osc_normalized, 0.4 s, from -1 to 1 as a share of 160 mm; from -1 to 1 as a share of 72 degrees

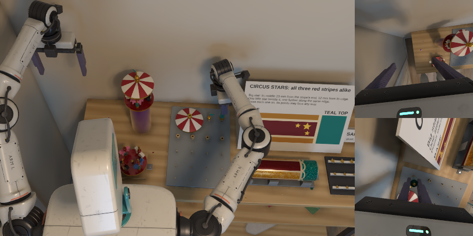R 606 -351 118, 2 -14 -99, -100 -9 0, 22. L 560 215 398, 0 0 -100, 0 -100 0, 128. Base. Camera -253 -147 1483, 51 -1 -86, 2 -100 3

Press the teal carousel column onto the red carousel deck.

[-0.374, 0.328, 0.355, 0.000, 0.000, 0.000, 1.00, 0.000, 0.000, 0.000, 0.000, 0.000, 0.000, -1.00, 0.000, 0.000, 0.000]
